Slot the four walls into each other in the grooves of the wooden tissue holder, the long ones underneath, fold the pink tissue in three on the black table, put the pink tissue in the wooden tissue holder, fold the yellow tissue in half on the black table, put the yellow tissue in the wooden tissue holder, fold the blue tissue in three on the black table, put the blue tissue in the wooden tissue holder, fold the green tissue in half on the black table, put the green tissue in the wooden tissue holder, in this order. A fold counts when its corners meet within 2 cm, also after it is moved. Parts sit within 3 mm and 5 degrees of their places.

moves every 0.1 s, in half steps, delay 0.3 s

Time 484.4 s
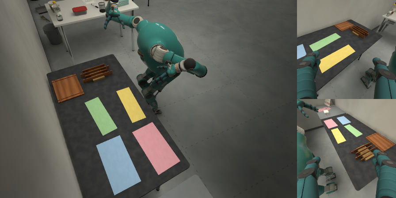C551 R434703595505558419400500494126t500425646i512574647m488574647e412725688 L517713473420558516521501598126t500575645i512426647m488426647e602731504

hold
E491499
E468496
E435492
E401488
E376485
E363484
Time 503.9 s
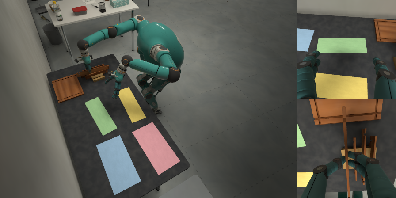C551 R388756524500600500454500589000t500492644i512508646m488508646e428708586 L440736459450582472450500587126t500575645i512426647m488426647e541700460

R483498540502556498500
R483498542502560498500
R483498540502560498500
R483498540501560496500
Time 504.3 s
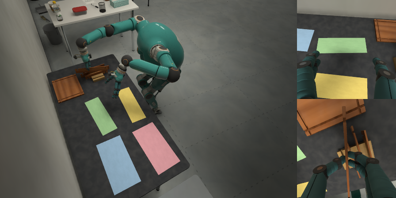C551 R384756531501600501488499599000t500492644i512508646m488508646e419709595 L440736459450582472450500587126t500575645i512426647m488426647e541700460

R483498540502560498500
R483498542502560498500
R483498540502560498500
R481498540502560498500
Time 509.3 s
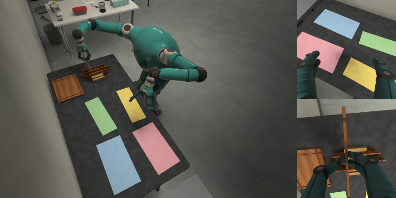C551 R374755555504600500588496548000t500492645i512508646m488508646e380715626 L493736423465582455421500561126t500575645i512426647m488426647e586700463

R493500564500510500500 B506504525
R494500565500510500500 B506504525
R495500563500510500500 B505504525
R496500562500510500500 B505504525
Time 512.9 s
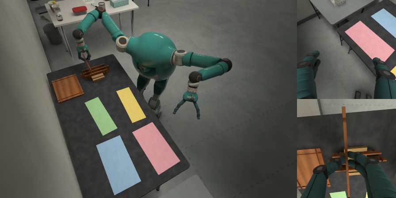C551 R375755555504600501587496549000t500492645i512508646m488508646e404687622 L563736411488582444402500521126t500575645i512426647m488426647e631700487

hold
R488500486
R472502468
R454504446
R440504430
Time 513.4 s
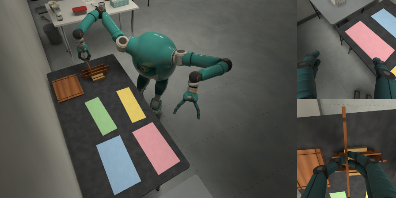C551 R374755555504600501587496549000t500492645i512508646m488508646e403687621 L563736411488582444402500521126t500575645i512426647m488426647e631700486

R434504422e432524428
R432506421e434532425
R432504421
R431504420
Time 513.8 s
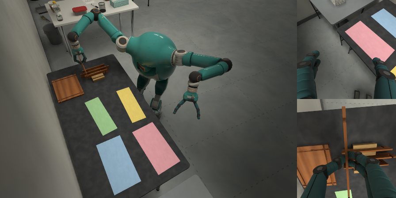C551 R364756543505600501587495549000t500492645i512508646m488508646e390690608 L563736411488582444402500521126t500575645i512426647m488426647e631700486

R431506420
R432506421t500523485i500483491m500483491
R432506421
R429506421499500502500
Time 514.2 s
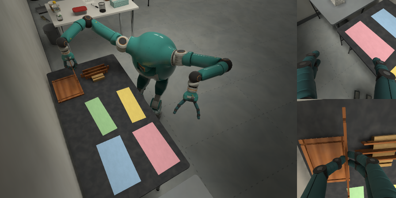C551 R349757526505600501587495549000t500499642i512502643m488502643e378697590 L564736411488582444402500521126t500575645i512426647m488426647e631700486

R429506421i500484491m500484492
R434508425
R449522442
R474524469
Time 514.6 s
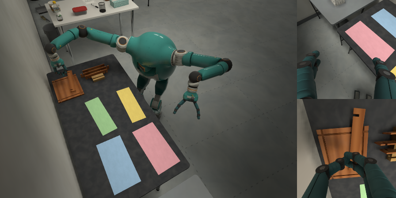C551 R334759509505600501587495549000t500500641i512502643m488502643e372706568 L563736411488582444402500521126t500575645i512426647m488426647e631700486

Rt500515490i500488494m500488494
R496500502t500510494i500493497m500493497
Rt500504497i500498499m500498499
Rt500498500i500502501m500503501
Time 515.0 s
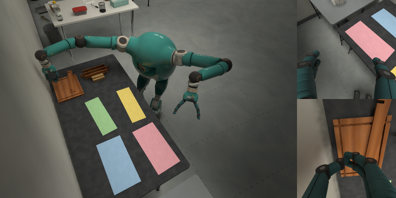C551 R326763498505600501587495549000t500500642i512502643m488502643e373711554 L563736411488582444402500521126t500575645i512426647m488426647e631700486

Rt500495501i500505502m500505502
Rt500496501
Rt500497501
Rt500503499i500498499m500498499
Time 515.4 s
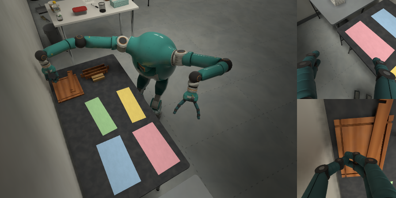C551 R326763498504600501587496549000t500497642i512504644m488504644e373711554 L563736411488582444402500521126t500575645i512426647m488426647e631700486

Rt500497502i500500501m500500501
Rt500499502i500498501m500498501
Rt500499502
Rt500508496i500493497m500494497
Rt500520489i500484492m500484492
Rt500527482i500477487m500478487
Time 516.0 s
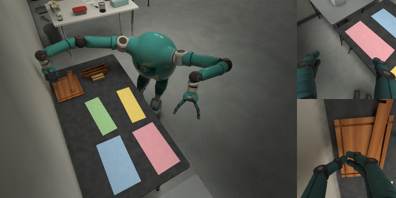C551 R326763499504600501587496549000t500493645i512506647m488506647e373711554 L564736411488582444402500521126t500575645i512426647m488426647e631700486

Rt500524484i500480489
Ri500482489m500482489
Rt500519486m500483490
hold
